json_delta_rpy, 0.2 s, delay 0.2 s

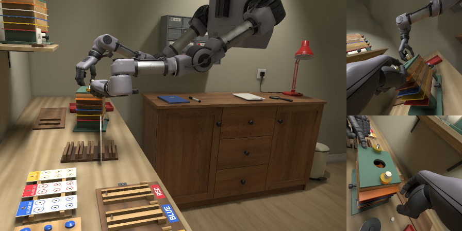R 653 -318 177, 0 0 -100, 92 40 -1, 27, tips 15 26 124, 22 68 125, 5 68 125, -11 40 66, -27 38 60. L 646 -64 148, 12 -60 -79, -15 78 -61, 0, tips 32 -78 94, 26 -104 123, 5 -40 64, -11 -38 59, -27 -36 54. Base. Camera 918 1069 396, -47 -85 -26, -88 47 5

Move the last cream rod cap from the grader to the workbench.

{"right": {"position": {"x": -5.2, "y": 27.8, "z": 18.2}, "rotation": {"roll": 0.4, "pitch": -0.1, "yaw": 6.8}, "grip": 0.28}, "left": {"index": {"index_x": 0.0, "index_y": -1.1, "index_z": 0.0}}}
